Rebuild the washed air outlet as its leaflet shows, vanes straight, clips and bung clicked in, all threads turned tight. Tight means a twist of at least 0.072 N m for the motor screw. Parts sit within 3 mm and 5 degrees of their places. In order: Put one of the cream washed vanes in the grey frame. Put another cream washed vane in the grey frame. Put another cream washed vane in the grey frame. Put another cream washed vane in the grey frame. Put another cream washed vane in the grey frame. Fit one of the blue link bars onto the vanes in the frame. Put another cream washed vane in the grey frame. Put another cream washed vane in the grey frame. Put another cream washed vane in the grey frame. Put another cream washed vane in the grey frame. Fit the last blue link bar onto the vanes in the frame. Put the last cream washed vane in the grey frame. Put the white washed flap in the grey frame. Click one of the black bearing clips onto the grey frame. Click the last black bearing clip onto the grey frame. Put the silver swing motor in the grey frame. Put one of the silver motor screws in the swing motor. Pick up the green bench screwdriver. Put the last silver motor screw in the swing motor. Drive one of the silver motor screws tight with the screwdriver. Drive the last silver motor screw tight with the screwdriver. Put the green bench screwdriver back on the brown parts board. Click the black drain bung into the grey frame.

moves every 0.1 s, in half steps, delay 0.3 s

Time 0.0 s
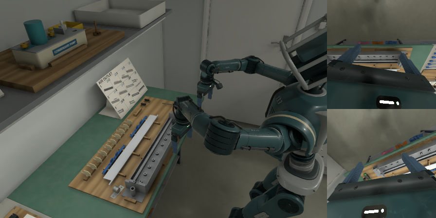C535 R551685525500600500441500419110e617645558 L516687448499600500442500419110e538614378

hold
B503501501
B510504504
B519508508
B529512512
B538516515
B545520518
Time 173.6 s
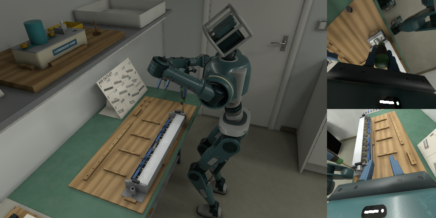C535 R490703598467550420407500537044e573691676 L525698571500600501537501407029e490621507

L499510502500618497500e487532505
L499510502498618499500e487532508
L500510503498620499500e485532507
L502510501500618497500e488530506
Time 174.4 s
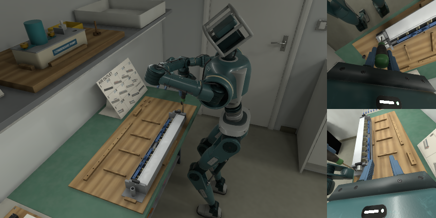C535 R490703598467550420407500537044e573691676 L525699571501600499406500466029e485631509

L503510500500618497500e492528504
L503510500500620497500e492526501
L503510500500620497500e493526503
L503510500500618497500e491528499
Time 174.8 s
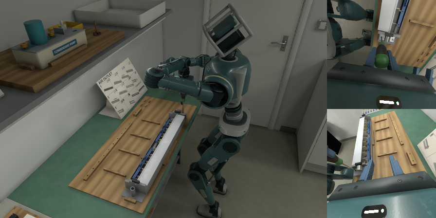C535 R490703598467550420407500537044e573691676 L525699571500600498413501549029e484636510

L502510497500618497500e492526497
L502510497501620496500e495526497
L502510497500620497500e494530498
L501510498500620497500e496526499
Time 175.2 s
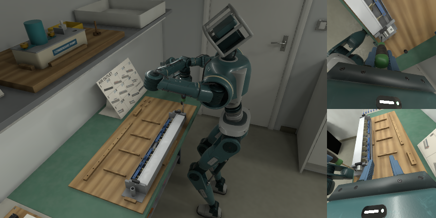C535 R490703598467550420407500537044e573691676 L526699571498600498492501600029e483641511

L500510497500618497500e495526494
L500510497500608497500e496524495
L501506498500562497500
L501502498500512497500
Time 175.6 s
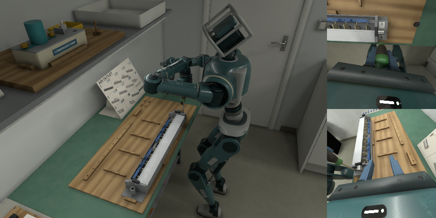C535 R490703598467550420407500537044e573691676 L526699571498600499563502578029e482644511

L501498498500492497500
L501494498498488499500
L502494501498452499500
L500496503500410500500
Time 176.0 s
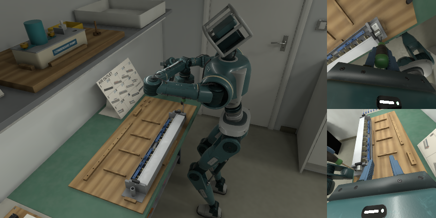C535 R490703598468550420407500537044e573691677 L526699571498600500591501542029e482646510

L500500503502390501500e504478501
L500500503500388500500
L499500502499386502500
L499500502499386502500
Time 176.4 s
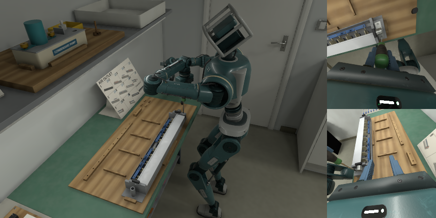C535 R490703598468550420407500537044e573691676 L526698571499600500563501578029e482644511

L499500502500386503500e506474499
L499500502502386501500
L497500500500386500500
L497500500500386500500e508476496
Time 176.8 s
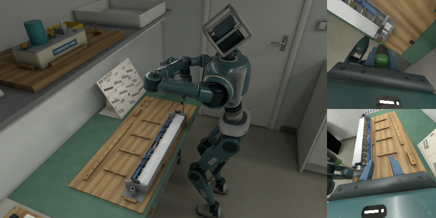C535 R490703598468550420407500537044e573691676 L526698571499600499483501599029e483639511

L497500500499384502500
L498500499499386502500
L498500499500386500500
L498500499500386500500e509472494
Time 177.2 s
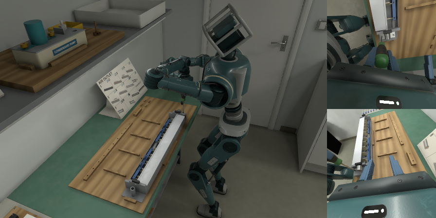C535 R490703598468550420407500537044e573691676 L525698571500600499421501561029e484636510

L498500499500386500500
L500500497499386502500
L500500497499384502500
L500500497500384503500e515468496
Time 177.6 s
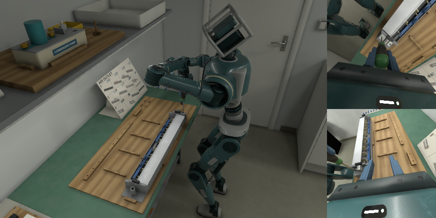C535 R490703598468550420407500537044e573691676 L525698571501600499402501481029e486630509

L500500497500386503500
L501498498502386501500
L501498498500386500500e518466498
L501500498500394500500
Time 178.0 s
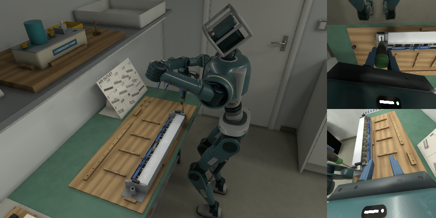C535 R490703598468550420407500537044e573691676 L525698571501600500450500414029e488625508

L500502500499432502500
L501504498
L500508497500496500500
L500512497
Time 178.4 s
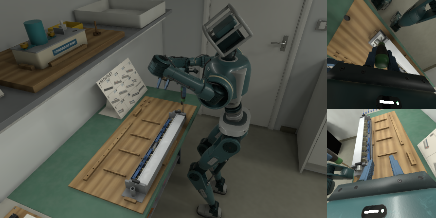C535 R490703598468550420407500537044e573691676 L525698571501600501529500404029e492618508

hold
L500512500
hold
hold
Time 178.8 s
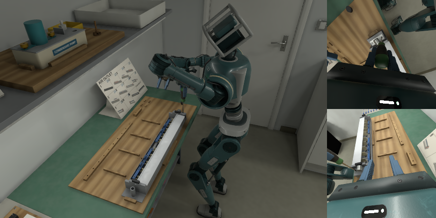C535 R490702598467550420407500537044e573691676 L525699570500600501540501408029e492617508

hold
L500494497498498499500
L498480496498496499500
L493482493498492499500
L489496495500490500500
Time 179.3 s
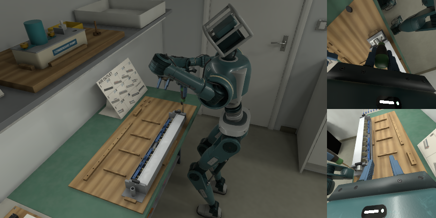C535 R490703598467550420407500537044e573691676 L525699571500600501540501408029e492617508

hold
hold
L500500500
hold
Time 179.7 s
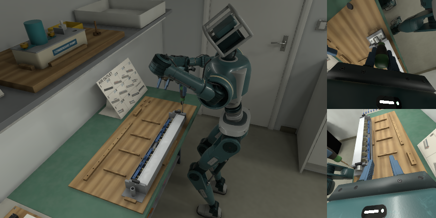C535 R490703598468550420407500537044e573691676 L524696569501600500545500411029e492616506

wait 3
L505500503
L509500509
L507504507
L503506502
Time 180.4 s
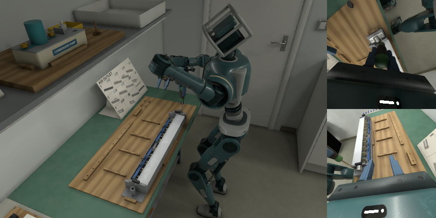C535 R490703598468550420407500537044e573691676 L523697569501600500546500411029e492617505

L500506500
hold
L500504500
L500506500
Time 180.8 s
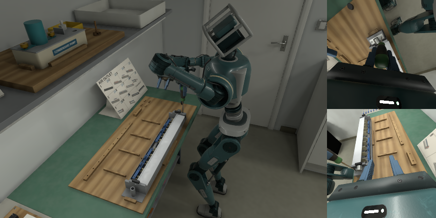C535 R490703598468550420407500537044e573691676 L525697571501600500546500411029e492617508

L500508500
hold
L500504500
hold
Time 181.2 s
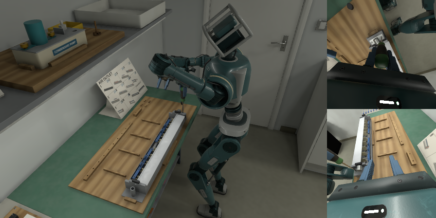C535 R490703598468550420407500537044e573691676 L525698571501600501546500411029e492617508

hold
L498504499500548500500e494510501
L498506499500596500500
L500506500500616500500
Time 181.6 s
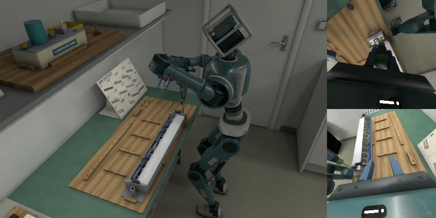C535 R490703598467550420407500537044e573691676 L525699571501600500546500411029e492617508

L499506502500616500500e484532506
L499506502498618499500
L499506502500618500500
L500506500500618500500e489528505
